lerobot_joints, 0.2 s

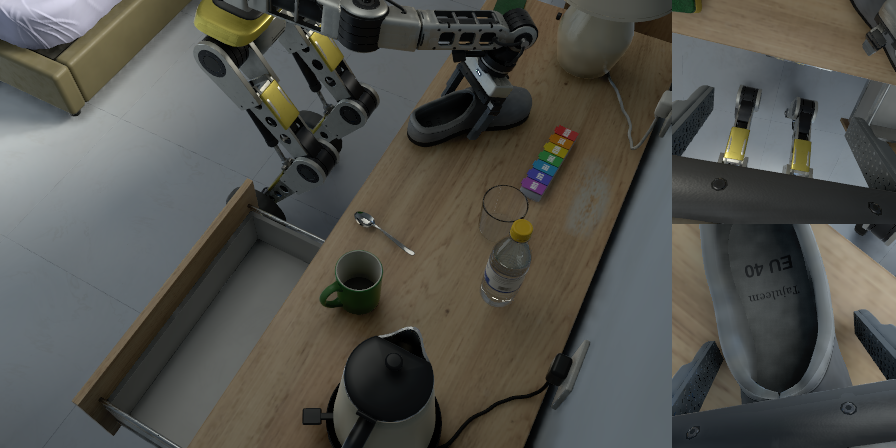R joints 89 3 -101 41 92 -106 -13, 530 -129 830, -27 -32 -91, -77 64 1, 110. L joints 107 18 -83 86 106 -103 71, 434 37 1020, 0 0 -100, 0 -100 0, 110. Torso joints 317. Camera 786 -1043 1850, -29 46 -84, 87 49 -3
{"right_j1.pos": 88.5, "right_j2.pos": 3.3, "right_j3.pos": -101.3, "right_j4.pos": 41.2, "right_j5.pos": 92.2, "right_j6.pos": -105.9, "right_j7.pos": -13.5, "right_grip.pos": 100, "left_j1.pos": 107.1, "left_j2.pos": 18.0, "left_j3.pos": -82.9, "left_j4.pos": 86.3, "left_j5.pos": 105.8, "left_j6.pos": -103.0, "left_j7.pos": 71.3, "left_grip.pos": 100, "t1.pos": 317.4}

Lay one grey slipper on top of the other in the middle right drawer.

{"right_j1.pos": 87.5, "right_j2.pos": 3.1, "right_j3.pos": -101.4, "right_j4.pos": 40.9, "right_j5.pos": 91.6, "right_j6.pos": -104.9, "right_j7.pos": -13.5, "right_grip.pos": 100, "left_j1.pos": 107.1, "left_j2.pos": 18.0, "left_j3.pos": -82.9, "left_j4.pos": 86.3, "left_j5.pos": 105.8, "left_j6.pos": -103.0, "left_j7.pos": 71.3, "left_grip.pos": 100, "t1.pos": 317.4}
